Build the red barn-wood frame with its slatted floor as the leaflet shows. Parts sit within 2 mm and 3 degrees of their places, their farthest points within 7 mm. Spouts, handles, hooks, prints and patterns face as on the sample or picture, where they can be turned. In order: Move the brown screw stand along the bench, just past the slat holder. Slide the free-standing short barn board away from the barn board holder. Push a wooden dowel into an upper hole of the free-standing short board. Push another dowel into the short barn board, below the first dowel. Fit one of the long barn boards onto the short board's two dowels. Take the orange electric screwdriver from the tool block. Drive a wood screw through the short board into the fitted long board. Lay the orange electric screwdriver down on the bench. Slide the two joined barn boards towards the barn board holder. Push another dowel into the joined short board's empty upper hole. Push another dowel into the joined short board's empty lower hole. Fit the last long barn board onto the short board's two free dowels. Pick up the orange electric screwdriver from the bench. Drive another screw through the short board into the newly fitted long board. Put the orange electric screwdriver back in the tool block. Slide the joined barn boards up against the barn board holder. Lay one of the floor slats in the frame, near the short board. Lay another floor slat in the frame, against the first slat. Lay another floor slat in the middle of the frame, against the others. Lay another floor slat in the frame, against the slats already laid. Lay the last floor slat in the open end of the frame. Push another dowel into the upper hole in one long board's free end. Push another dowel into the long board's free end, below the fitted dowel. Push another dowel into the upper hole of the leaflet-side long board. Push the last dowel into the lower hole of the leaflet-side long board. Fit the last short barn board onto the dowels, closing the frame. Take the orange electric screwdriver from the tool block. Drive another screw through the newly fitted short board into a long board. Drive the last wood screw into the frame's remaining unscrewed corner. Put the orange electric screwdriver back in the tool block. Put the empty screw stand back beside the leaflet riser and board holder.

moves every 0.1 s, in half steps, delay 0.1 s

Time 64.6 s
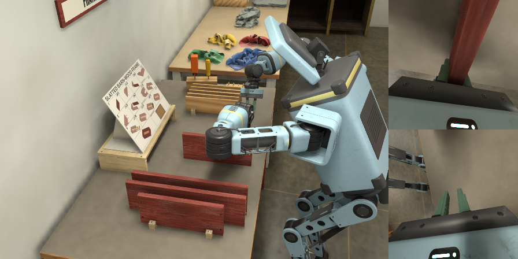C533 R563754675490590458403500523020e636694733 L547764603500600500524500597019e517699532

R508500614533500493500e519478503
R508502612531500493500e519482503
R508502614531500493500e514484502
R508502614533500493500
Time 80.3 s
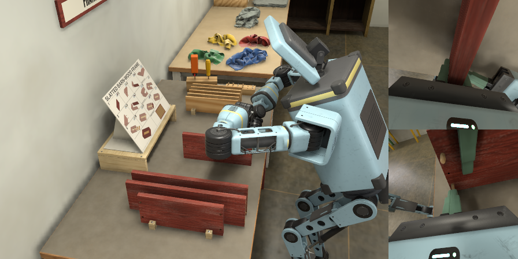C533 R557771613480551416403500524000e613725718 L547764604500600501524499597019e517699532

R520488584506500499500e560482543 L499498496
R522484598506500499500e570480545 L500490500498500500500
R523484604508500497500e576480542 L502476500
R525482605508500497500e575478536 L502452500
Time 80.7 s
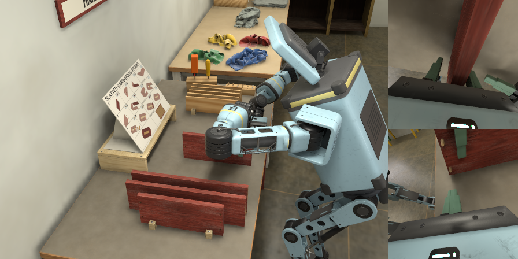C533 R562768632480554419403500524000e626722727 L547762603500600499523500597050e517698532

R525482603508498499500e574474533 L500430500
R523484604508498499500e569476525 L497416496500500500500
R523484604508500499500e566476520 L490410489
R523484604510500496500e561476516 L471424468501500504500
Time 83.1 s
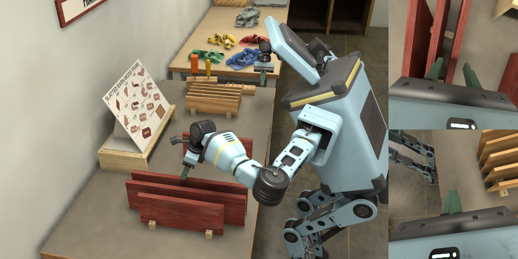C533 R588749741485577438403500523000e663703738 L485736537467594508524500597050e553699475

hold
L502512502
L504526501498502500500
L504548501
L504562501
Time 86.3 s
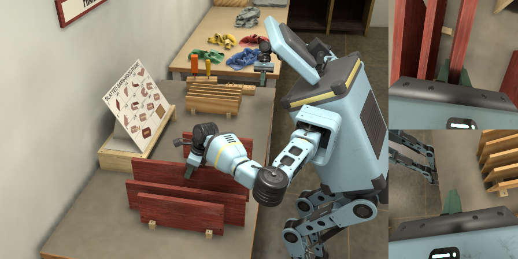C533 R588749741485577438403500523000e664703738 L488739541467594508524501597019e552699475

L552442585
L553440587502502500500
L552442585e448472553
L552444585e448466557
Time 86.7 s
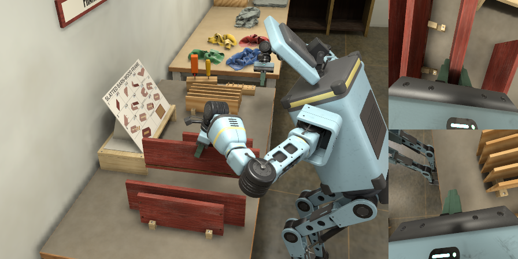C533 R588749741485577438403500523000e664703738 L499727558467594507524501597019e542697483

L553448587500506500500e446464568
L552454585500512498500e451466571
L553458587500516498500e457462570
L552468585498518498500
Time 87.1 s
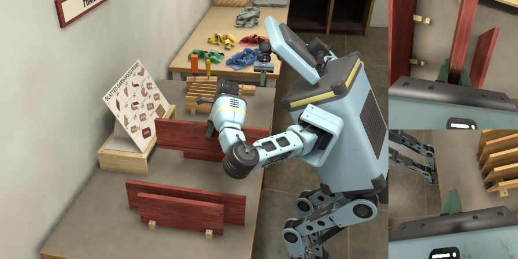C533 R588749741485577438403500523000e664703738 L510716576468594508527501596019e531689498

L552474585498522498500
L554478584497526496500
L554486584497532496500
L554492584499536496500e480480578
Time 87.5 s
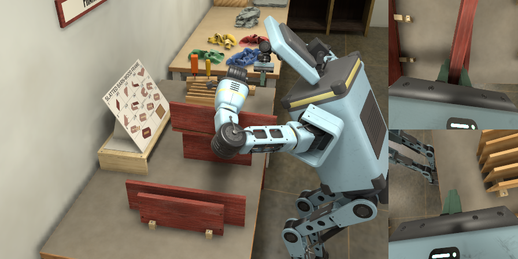C533 R588749741485577438403500523000e664703738 L522711594472595511543502590019e523682516

L554500582499536496500e484484578
L552504581497536496500e486490577
L549512579497538496500e488500577
L549518577500538498500e491504572
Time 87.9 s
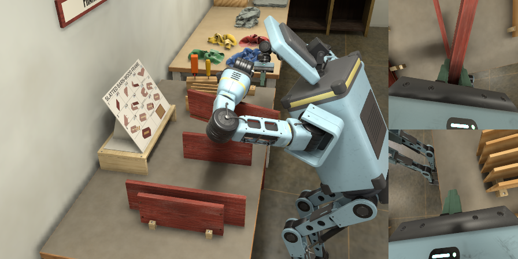C533 R588749741485577438403500523000e664703738 L534712612479596516566502575019e519680533

L548526573502536498500e495510572
L548534569502536498500e496516565
L543542568502536498500e499526567
L541546568502536500500e500526561
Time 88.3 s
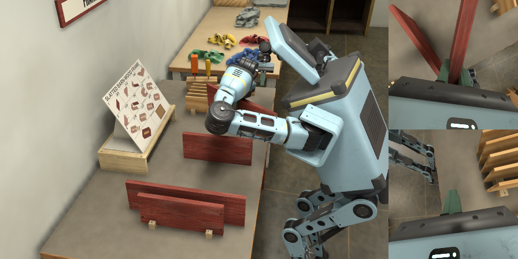C533 R588749741485577438403500523000e664703738 L545719629487597521585500553019e518682549

L543554566502536500500e502528562
L541554564502536500500
L543556564504536499500
L541556562504536501500
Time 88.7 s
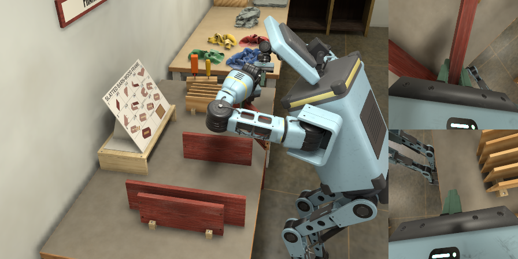C533 R588749741485577438403500523000e664703738 L554731644494596526597499526019e518690563

L541556562504536501500
L541556562506536501500
L538556561506534501500
L535550555506530501500
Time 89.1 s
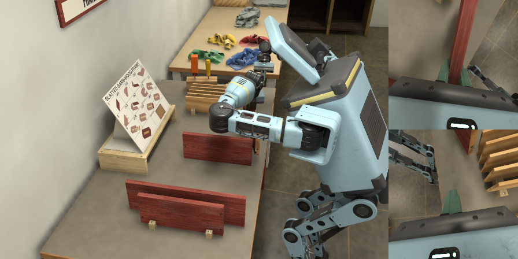C533 R588749741485577438403500523000e664703738 L564745658502595530600499497019e521699575

L525542544507526503500
L515534530507522503500
L506524513
L502514502502502500500
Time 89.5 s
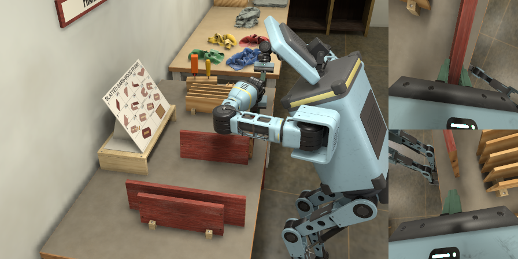C533 R588749741485577438403500523000e664703738 L570755668507594533598500478019e525706583

L500506498
L498502498
L498500498
hold
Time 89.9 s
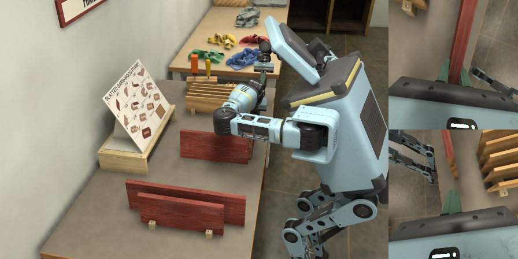C533 R588749741485577438403500523000e664703738 L571758668508593535597500477019e525708583

hold
hold
R494504479 L498506500498502502531
R491508455 L500504500
R489510447 L502490498498500500500e501484504
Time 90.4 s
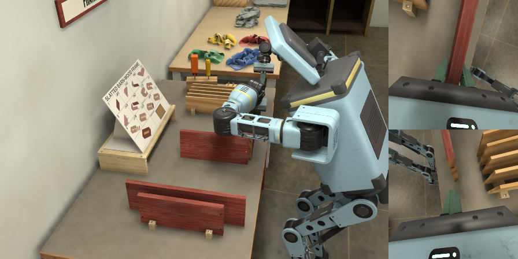C533 R587750738485577438403500523000e664704738 L570758668507594534597501477036e525708583

R488508451 L502472498
R493504469 L500448500
L500428498
R500500500 L497422492498506502500
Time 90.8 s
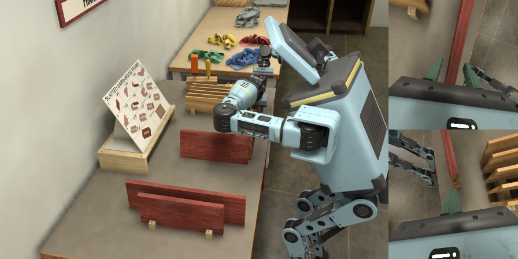C533 R585751730485577438403500523000e666704737 L570750668507594534597501477050e525704583

L495430483497512505500
L489454471497520507500
L485478460495526509500
L482492452496530511500
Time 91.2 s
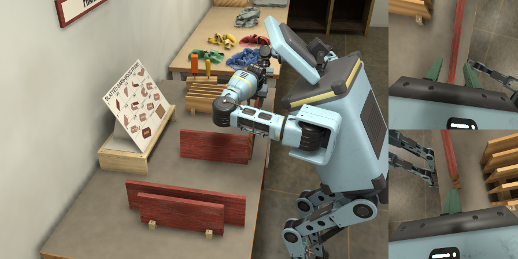C533 R585751730485577438403500523000e666704737 L569737663507595531594504466050e524696581

L481498448496534513500
L481502446494536513500
L481504446494536511500
L481504446494534511500
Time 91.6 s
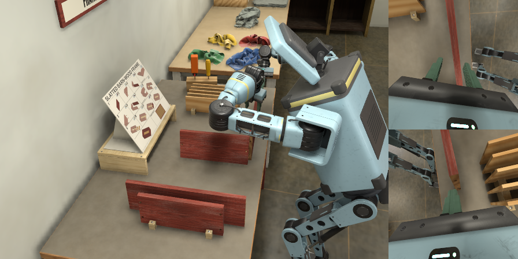C533 R585751730485577438403500523000e666704737 L564737652506596526581511443050e521695573

L481502446492534511500
L481502446491536510500
L479502447493536509500
L479502447493536509500e491496455
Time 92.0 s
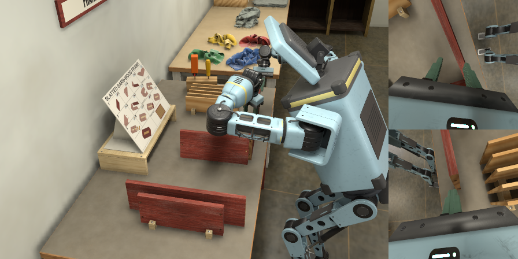C533 R585751730485577438403500523000e666704737 L560738640505598520562513422050e518694564

L481502446493536507500e493494455
L481502446493536507500
L481502448493536507500
L481504446491536508500
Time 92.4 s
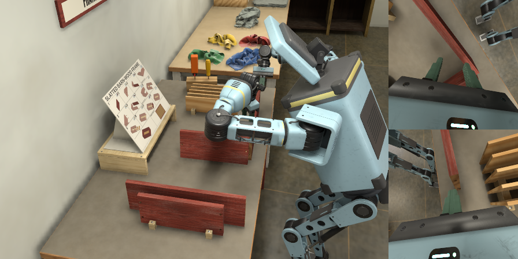C533 R585751730485577438403500523000e666704737 L555738628503599514537512408050e516694554

L481502446491536506500
L481502446493536505500
L481502446493536505500
L479502447493536505500
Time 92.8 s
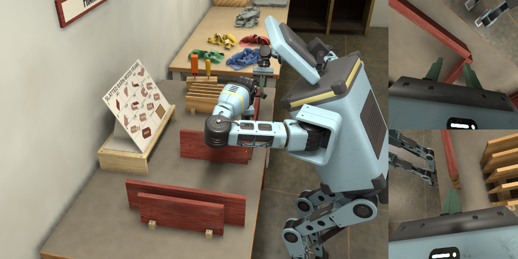C533 R585751730485577438403500523000e666704737 L552738618502600508513508401050e516695544

L481502448492536503500
L482502452492532503500e505494459
L485502460492526503500e504492465
L489500471494518501500e502502475
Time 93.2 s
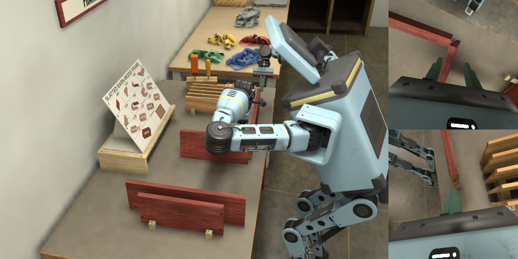C533 R585751730485577438403500523000e666704737 L547739606500600502484502401050e516695534

L495500483496512501500e502502488
L497498494e499502494
Re500500500 L498500498500502500500e500500498
hold
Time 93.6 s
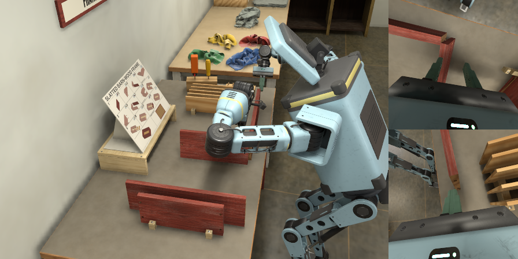C533 R585752730485577438403500523000e666704737 L546739602500600500477500403050e517695531

hold
hold
hold
L500500502
hold
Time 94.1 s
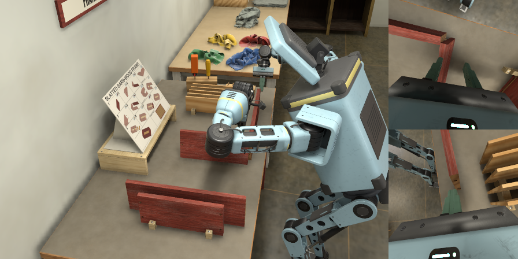C533 R585751730485577438403500523000e666704737 L546739602500600500477500403050e517695531

hold
hold
R493506497 L499508506
R489514494 L496516513
R484522490500498500500 L493530517
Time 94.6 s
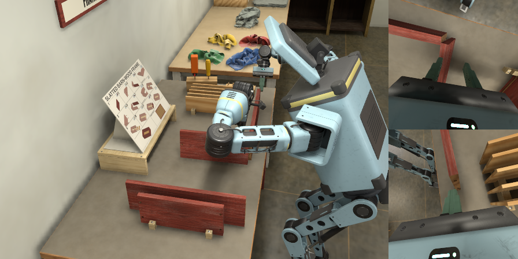C533 R585752729485577438403500523000e666704737 L546739603500600500477500403050e517695531

R484526486 L491544520
R489524484 L494562515
R495518485 L497574507
R494514491 L495596495
